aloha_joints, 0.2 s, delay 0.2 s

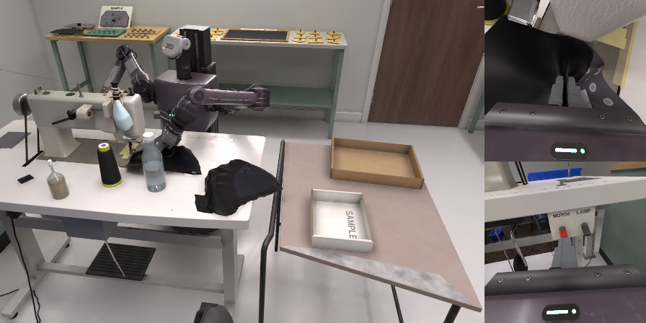R joints 55 140 -104 131 36 13 -94, 363 -506 687, 99 1 -14, 1 -100 0, 0. L joints 124 50 -102 97 -60 32 -93, 555 114 778, 27 -57 -78, -91 -42 -1, 7. Torso joints 310. Base. Camera 1618 838 1528, -80 -27 -54, -32 95 0
[2.166, 0.874, -1.772, 1.691, -1.049, 0.554, -1.620, 0.06, 0.966, 2.439, -1.814, 2.289, 0.631, 0.228, -1.641, 0.00, 0.310, 0.000, 0.000, 0.000]

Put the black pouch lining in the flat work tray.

[2.244, 0.935, -1.746, 1.672, -1.138, 0.633, -1.661, 0.06, 0.966, 2.443, -1.814, 2.291, 0.632, 0.230, -1.640, 0.00, 0.309, 0.000, 0.000, 0.000]
